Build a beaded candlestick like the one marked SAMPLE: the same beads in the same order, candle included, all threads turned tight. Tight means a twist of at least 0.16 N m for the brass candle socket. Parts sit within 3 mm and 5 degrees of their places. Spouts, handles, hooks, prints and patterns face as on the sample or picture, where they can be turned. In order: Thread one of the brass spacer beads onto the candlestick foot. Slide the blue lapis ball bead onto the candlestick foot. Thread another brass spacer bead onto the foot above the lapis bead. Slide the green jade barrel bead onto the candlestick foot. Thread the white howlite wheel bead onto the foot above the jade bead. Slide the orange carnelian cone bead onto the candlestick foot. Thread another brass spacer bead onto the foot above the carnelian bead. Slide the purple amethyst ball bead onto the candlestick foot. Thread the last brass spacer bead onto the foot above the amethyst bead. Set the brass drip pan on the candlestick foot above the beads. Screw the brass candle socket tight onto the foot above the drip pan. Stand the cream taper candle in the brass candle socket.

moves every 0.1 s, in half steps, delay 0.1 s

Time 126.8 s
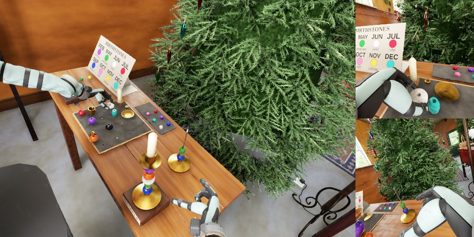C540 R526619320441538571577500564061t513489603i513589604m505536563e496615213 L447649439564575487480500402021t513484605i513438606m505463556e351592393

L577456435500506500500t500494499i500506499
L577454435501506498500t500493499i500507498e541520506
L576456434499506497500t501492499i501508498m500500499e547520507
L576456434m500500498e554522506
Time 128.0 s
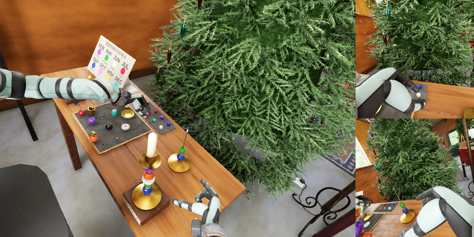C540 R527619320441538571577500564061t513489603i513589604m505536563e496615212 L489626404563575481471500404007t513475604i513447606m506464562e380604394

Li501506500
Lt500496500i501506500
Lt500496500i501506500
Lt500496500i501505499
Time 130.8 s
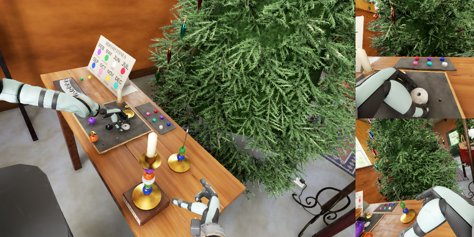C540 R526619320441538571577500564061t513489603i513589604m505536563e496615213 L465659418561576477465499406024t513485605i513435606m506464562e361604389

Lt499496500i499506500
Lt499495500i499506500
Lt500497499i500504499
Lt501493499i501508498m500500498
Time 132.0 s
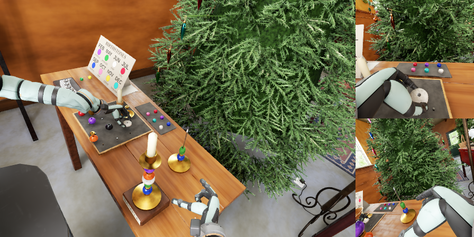C540 R526619320441538571577500564061t513489603i513589604m505536563e496615213 L470649414561576477465500406019t513483604i512440605m506464556e363603391

L566444452e550512504
L569444451e559512503
L567444450e563512501
L565444449e566512498
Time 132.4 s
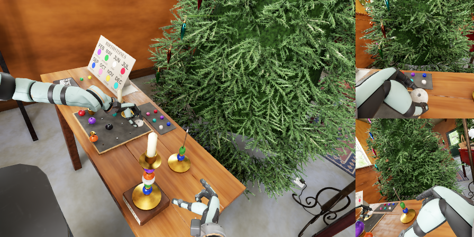C540 R527619320441538571577500564061t513489603i513589604m505536563e496615213 L485638404561576477465500406019t513483604i512440605m506464556e375606392

L565444449501500498500e571510495
L566444452
L566444452
L566444452
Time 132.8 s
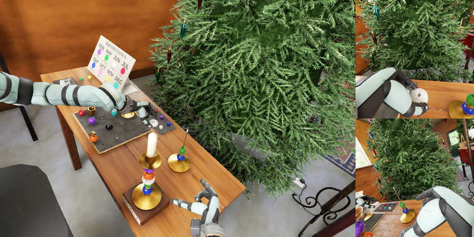C540 R526619320441538571577500564061t513489603i513589604m505536563e496615212 L500626393561576477465500406019t513483604i512440605m506464556e392608390

L564444451
L563444453e582486485
L555450458e573482486
L545460465e559484484
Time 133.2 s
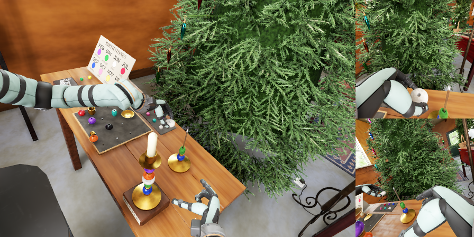C540 R527619320441538571577500564061t513489603i513589604m505536563e496615212 L514615383561576477465500406019t513483604i512440605m506464556e409606386

L530472476e542488487
L515482485
L505490493
hold
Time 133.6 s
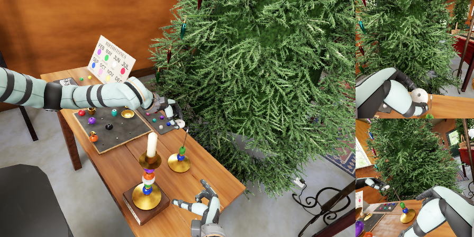C540 R527619320441538571577500564061t513489603i513589604m505536563e496615212 L519611379561576477465500406019t513483604i512440605m506464556e416604384

hold
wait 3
L495498502
hold
hold
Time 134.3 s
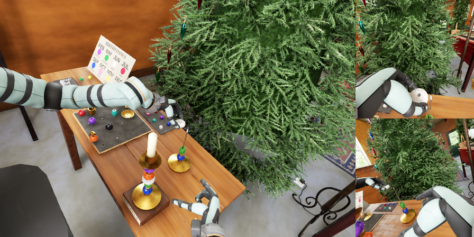C540 R527619320441538571577500564061t513489603i513589604m505536563e496615212 L519611380561576477465500406019t513483604i512440605m506464556e415604384

hold
L503496499
L510498496
L522500490t499494499m500500501
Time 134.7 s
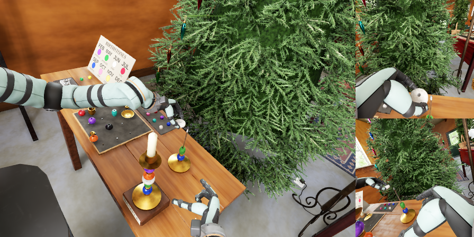C540 R527619320441538571577500564061t513489603i513589604m505536563e496615212 L520611379561576477465500406019t513483604i512440605m506464556e416604384

L529498488
L524498490
L514498493500500500500
L505502498
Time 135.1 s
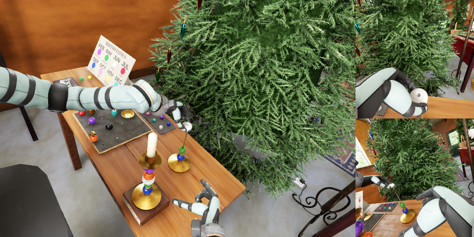C540 R527619320441538571577500564061t513489603i513589604m505536563e496615212 L526612377561576477465500406019t512483604i512440605m506464557e421602382

L498504499
L496504498
L496506500
L497508501
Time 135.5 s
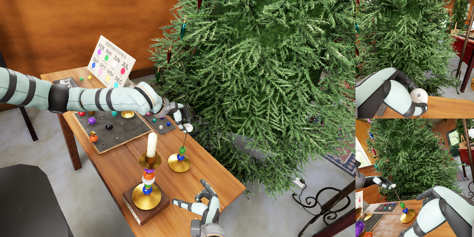C540 R527619320441538571577500564061t513489603i513589604m505536563e496615212 L526613377561576477465500406019t512483604i512440605m506464557e421603381

L498508499
hold
hold
hold
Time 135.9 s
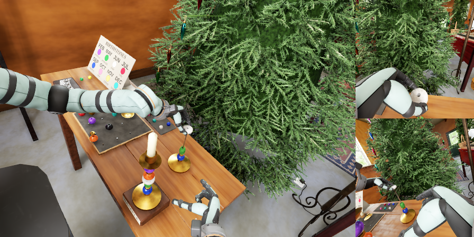C540 R527619320441538571577500564061t513489603i513589604m505536563e496615212 L526615377561576477465500406019t512483604i512440605m506464557e421603381

hold
L496506500
L496518500
L496536500e492506499
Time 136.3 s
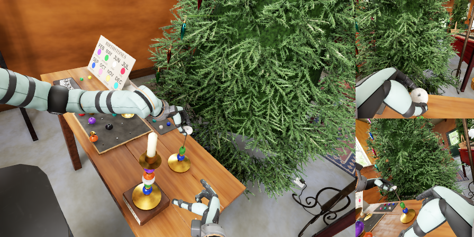C540 R527619320441538571577500564061t513489603i513589604m505536563e496615212 L526617377561576477465500406019t512483604i512440605m506464557e420604381

L496552500e490508498
L496564500t501494499i501507499e490514493
L496566500t501493499m500499499e491516490
L496552500t500492499i501508499m500499498
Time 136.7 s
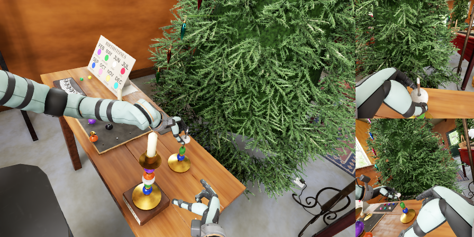C540 R527619320441538571577500564061t513489603i513589604m505536563e496615212 L526631377561576477465500406019t513483604i512440605m506463557e418607379

L496536500t500494499i501506499m500500499
L497520501t500498500i500502500m500501500
L497510501t500501500i500499500m500501501
L496504500t500502500i500499500
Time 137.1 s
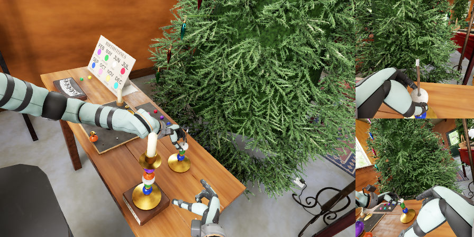C540 R527619320441538571577500564061t513489603i513589604m505536563e496615212 L526637377561576477465500406020t513483605i512439606m506464556e417608378

Lt500502500i500498500m500500501
Lt500503500i500498500
Lt500505500i500494500m500500501
Lt500506500i500492500m500500503
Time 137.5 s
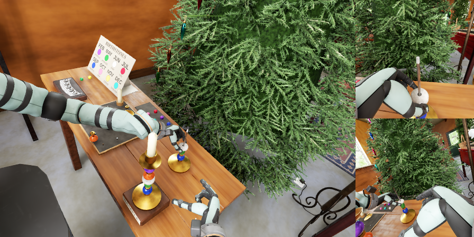C540 R527619320441538571577500564061t513489603i513589604m505536563e496615212 L526637377561576477465500406025t513487604i512436606m506464557e417608378

Lm500500504
Lm500500504
L496496500
L490492504
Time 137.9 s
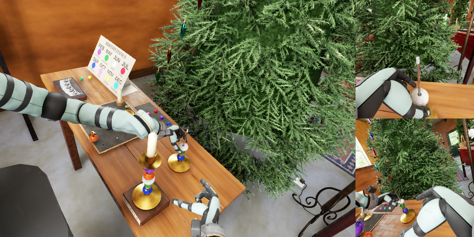C540 R527619320441538571577500564061t513489603i513589604m505536563e496615212 L526637377561576477465500406032t512491604i512430606m506464561e417608378

L477490508
L458488513m500500501
L438488517500498500500t500499500i500501500e447508523
L421498518499496497500t500496500e427514523
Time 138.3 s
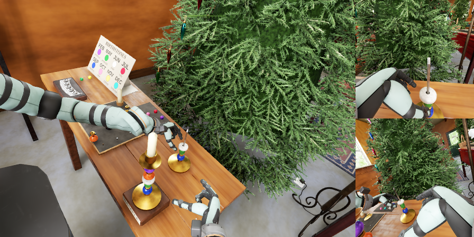C540 R527619320441538571577500564061t513489603i513589604m505536563e496615212 L517635380561576478466500406032t512491604i512430606m506464562e409610381

L407510519499496497500t501492500i501506500m500500498
L401518519499496497500t500499500i500501500m500499500
L402520517499494497500t500502500
L402520517499494497500i500499500m500500501e403504504
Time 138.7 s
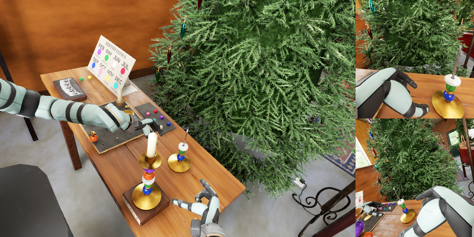C540 R526619320441538571577500564061t513489603i513589604m505536563e496615212 L497639384564574480469500405028t513488605i513432606m506463562e389614384

L402520517499494497500e400496505
L402520517499494497500e400490499
L402520517501494498500e402486495
L402520517499494497500e404480492
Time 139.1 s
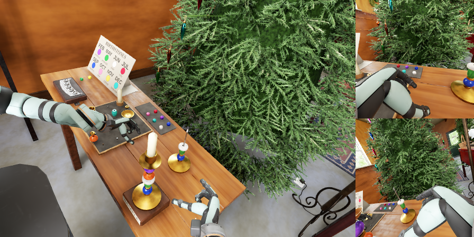C540 R526618320441538571577500564061t513489603i513589604m505536563e496615213 L476643388566573482474500404029t513489605i513432606m506463562e367612384

L402522515499496497500e405474488
L402520515499496497500e407468484
L402520517499494497500e410464481
L403520518499494497500e416462478
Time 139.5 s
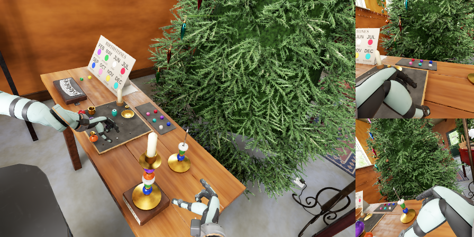C540 R526619320441538571577500564061t513489603i513589604m505536563e496615213 L454648392568572484477500403029t513489605i513432606m506463562e346605380

L407518515502494496500e423460472
L416516514501494498500
L430514512499496497500
L451510508
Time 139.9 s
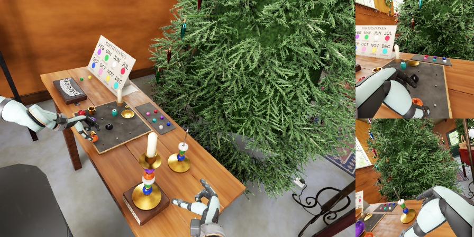C540 R526619320441538571577500564061t513489603i513589604m505536563e496615213 L436652395570570486481500402029t513489605i513432606m506463562e331597374

L471504503500498500500
L487500501
hold
hold
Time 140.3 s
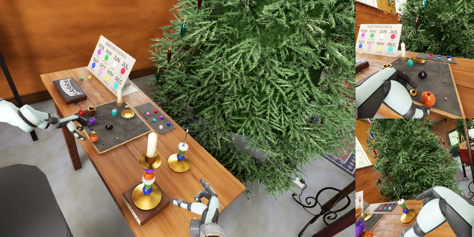C540 R526619320441538571577500564061t513489603i513589604m505536563e496615213 L432653396570570487481500402029t513489605i513432606m506463562e329595373

hold
hold
L501498498
L503498499
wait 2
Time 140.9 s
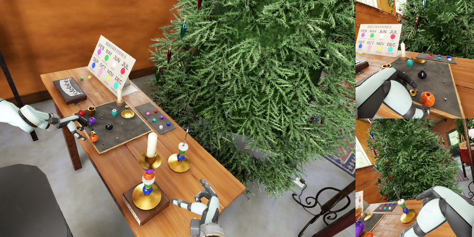C540 R526619320441538571577500564061t513489603i513589604m505536563e496615213 L432653395570570487482500402029t513489605i513432606m506463562e329596373

hold
L508502497
L515508495
L517514496
L518516494500498500500t500497500i500502500
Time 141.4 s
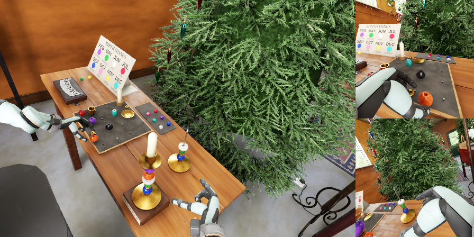C540 R526619320441538571577500564061t513489603i513589604m505536563e496615213 L434655395570570487481500402029t513489605i513432606m506463562e331599372

L515512495t500495500i500505500
L510508496t500495500
L505502498t500495500i500506500
Lt500496500i500506500
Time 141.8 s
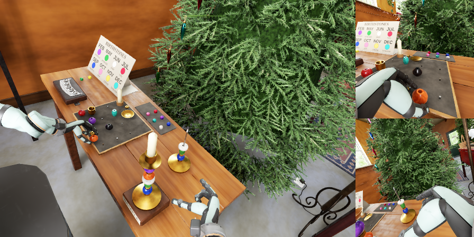C540 R526619320441538571577500564061t513489603i513589604m505536563e496615213 L438658394570570487482500402023t513485605i513436606m506463562e334602371

Lt500496500i500507500
Lt500496500i500507500
Lt500499499i500503499
Lt500495499i500506498m500500499
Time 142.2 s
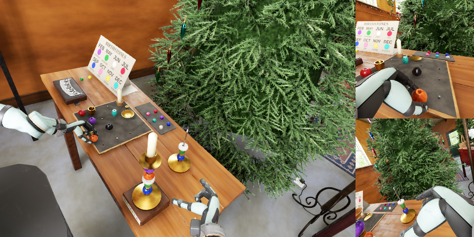C540 R526619320441538571577500564061t513489603i513589604m505536563e496615213 L438658394570570487482500402017t513482605i513442606m506463562e334602371

Lt501491498i501509497m500500497
Li501508498
Lm500500497
L501488498m500500497
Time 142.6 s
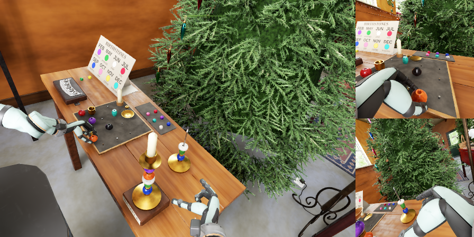C540 R526619320441538571577500564061t513489603i513589604m505536563e496615213 L438658394570570487482500402016t513482604i513443605m506463560e334602371

L501476498e496488514
L512462497501502498500m500500497e504486521
L531452494e517492527
L556450491500504500500
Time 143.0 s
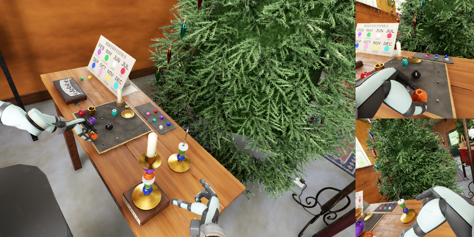C540 R526618320441538571577500564061t513489603i513589604m505536563e496615213 L440652394571570487482500402016t513482604i513443605m506463556e335600375

L577452487500506500500m500500498
L588452483500506500500
L588450483500506500500
L588450483500506500500m500499498e583524529
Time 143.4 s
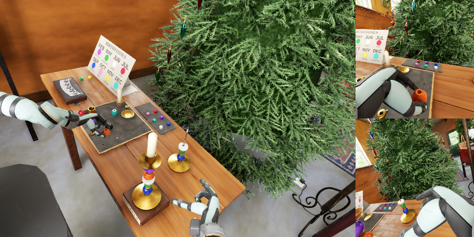C540 R526619320441538571577500564061t513489603i513589604m505536563e496615213 L457642391570570484478500402016t513482604i513443605m506463554e349606382

L588450483500506500500e590522527
L588450483500506500500e594518520
L587450485500504500500e595514516
L588448483500506500500e599508513
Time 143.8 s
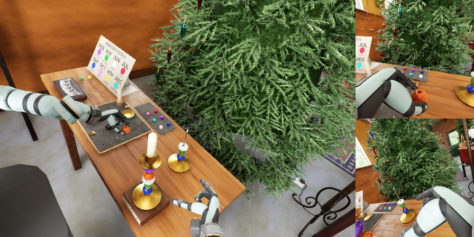C540 R526619320441538571577500564061t513489603i513589604m505536563e496615213 L476632387569570481474500403017t513482604i513443605m506462552e370610387

L588450483501506498500e598502509
L587450485501506498500e597496506
L587450485e598488505
L586450482500504500500
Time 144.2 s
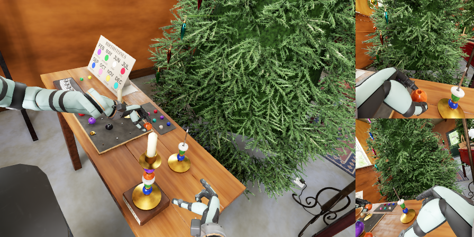C540 R527619320441538571577500564061t513489603i513589604m505536563e496615213 L496622384568570479470500405017t513482604i513443605m506462552e392609388

L583450483500506500500
L575456486501506498500
L561464489501504498500
L541474491
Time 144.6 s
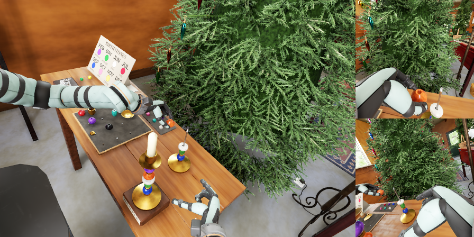C540 R527619320441538571577500564061t513489603i513589604m505536563e496615212 L515612381567570476466500406017t513482604i513443605m506462552e410605387

L524482495498502499500
hold
hold
L496496500
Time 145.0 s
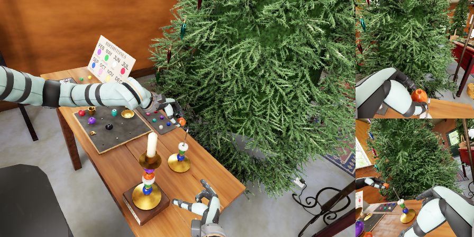C540 R527619320441538571577500564061t513489603i513589604m505536563e496615212 L520610380567570475465500406017t513482604i513443605m506462552e413603386

hold
L498496499
L503498499
L510498496
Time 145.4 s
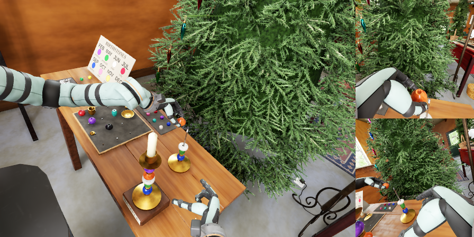C540 R527619320441538571577500564061t513489603i513589604m505536563e496615212 L520610379567570475465500406017t513482604i513443605m506462552e414603386

L518500493e521490496
L524500490
L522498490
L514498493500500500500
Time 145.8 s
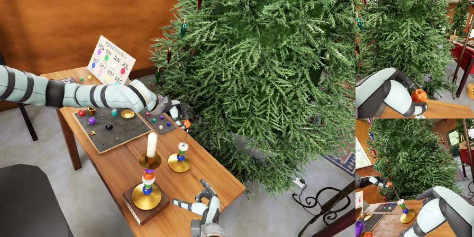C540 R527619320441538571577500564061t513489603i513589604m505536563e496615212 L525610378567570475465500406017t513482604i513443605m506462552e418602385

L503502497
L498504499
L497506501
L497506501
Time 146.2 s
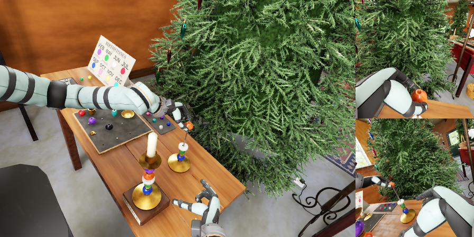C540 R527619320441538571577500564061t513489603i513589604m505536563e496615212 L526611377567570475465500406017t513482604i513443605m506462552e419602384

L496508500
L496506498
L498502499
hold
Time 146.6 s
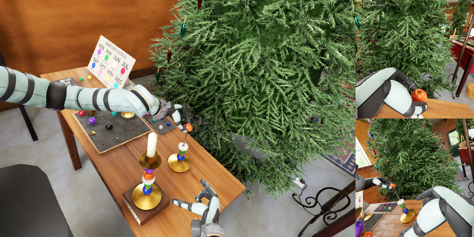C540 R527619320441538571577500564061t513489603i513589604m505536563e496615212 L526613377567570475465500406017t513482604i513443605m506462552e418603384

hold
L496496500t499492499
L496498500
L497504501
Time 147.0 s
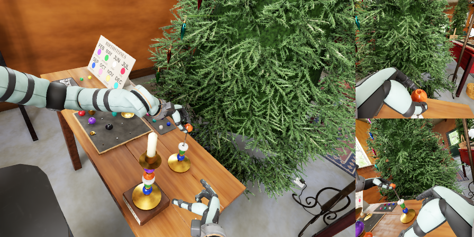C540 R527619320441538571577500564061t513489603i513589604m505536563e496615212 L526613377567570475465500406016t512482604i513443605m506462552e418603384

L497514501
L496532498
L496546498t502492498e492510494
L496556500e492510494
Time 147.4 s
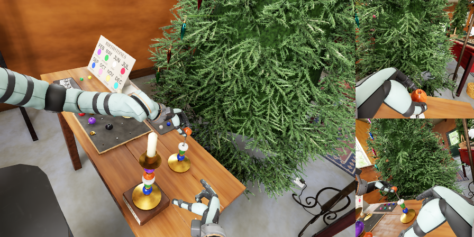C540 R527619320441538571577500564061t513489603i513589604m505536563e496615212 L526619377567570475465500406016t511481604i513443605m506462552e418604383

L496556500e492514492
L496544500
L496530500
L497516501
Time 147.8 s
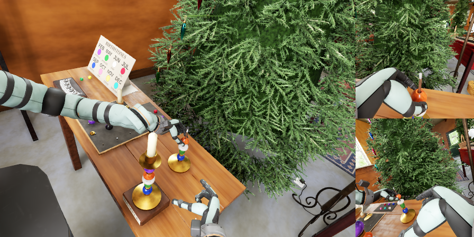C540 R527619320441538571577500564061t513489603i513589604m505536563e496615212 L526631377567570475465500406016t513481604i513443605m506462552e415607381

L497508501
L496502498
hold
hold
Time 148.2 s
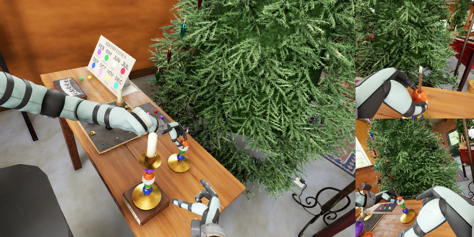C540 R527619320441538571577500564061t513489603i513589604m505536563e496615212 L526633377567570475465500406016t513481604i513443605m506462552e415608380

Lt500493499
Lt500496500i501503500m500500501
Lt500507502i500490502m500501503
Lt500519501i500476500m500501506
Lt500525499i500472498m500501507
Lt500520498i500481497m500501506
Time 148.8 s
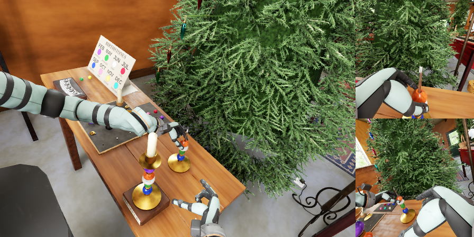C540 R527619320441538571577500564061t513489603i513589604m505536563e496615212 L526633377567570475465500406035t513493606i512426607m506463557e415608380

Lt500512498i500490497m499500504
Lt500507499i500496499
L497496501
hold
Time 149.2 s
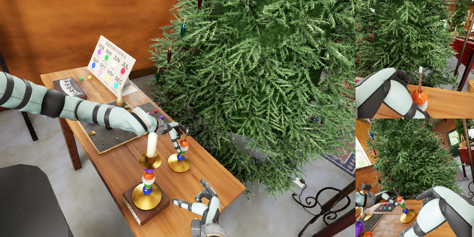C540 R527619320441538571577500564061t513489603i513589604m505536563e496615212 L526633377567570475465500406060t512510603i513411604m505464562e415608380

L496496500t500498501i500508502
L488494503t500493501i500512497
L477490508t500490498i500511494
L454488515500498500500t500489494i500510488
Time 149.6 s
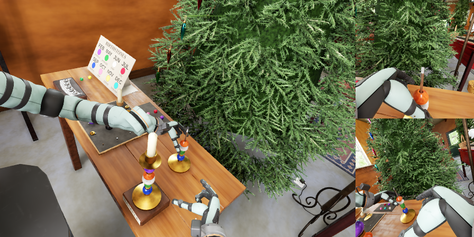C540 R527619320441538571577500564061t513489603i513589604m505536563e496615212 L524632378567570475465500406049t512505604i513424602m505464562e413608381

L432492521499498502500i500504492e442506523
L416506525501496503500t501496495i501507493e426508525
L407520526501496503500t497502492i501511497e414512518
L402526526501496503500e408512513
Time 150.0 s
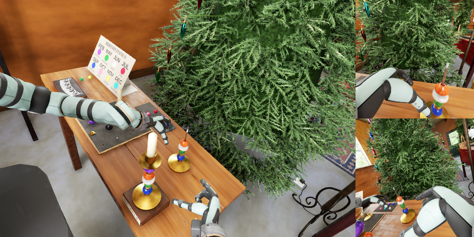C540 R526619320441538571577500564061t513489603i513589604m505536563e496615212 L507633383566571477468500405031t514492604i513434592m505464562e397610386

L400528525501494503500t499500488i500503499e407504510
L400530525501494503500t500493492i500502499
L402528526501494503500t500489495i500501500
L402528526501494503500t500498500i500502500
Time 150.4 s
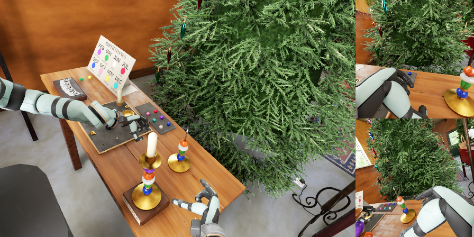C540 R526619320441538571577500564061t513489603i513589604m505536563e496615213 L485640389566572481472500404024t513487591i514439591m505464562e376611387

L402530526501496503500t499500500i501504499m501500499e410480501
L402530526501496503500t501497499i500501500m500500501e412472502
L403528524500494504500i500499501m500500501e415470495
L403528524500494504500t500500499i499499500e418468489
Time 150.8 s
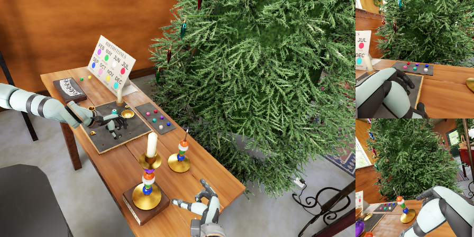C540 R526619320441538571577500564061t513489603i513589604m505536563e496615213 L464647395565574483476500403020t514484591i514440591m505464562e356605387

L402528526501494503500t500498499i500502499m500500499e421464486
L403528524501494503500t500498500i500499500m500499500e427464482
L406526523503494503500m501500500e432464480
L415524521m500500501e443466480
